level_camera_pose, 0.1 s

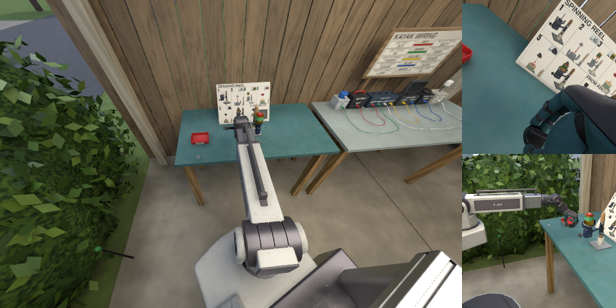R 39 720 760, 0 100 0, 0 0 100, 25, tips 15 26 122, 24 66 123, 6 67 123, -8 29 64, -17 31 56. Base. Camera 826, 0 77 64, 100 0 0
R510680440500600500500500600025t500500500i500500500m500500500r500500500l500500500 B500500500

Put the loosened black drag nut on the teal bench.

R508692439500600501501499600010t501515495i499491498m500492497r500500499l501499501
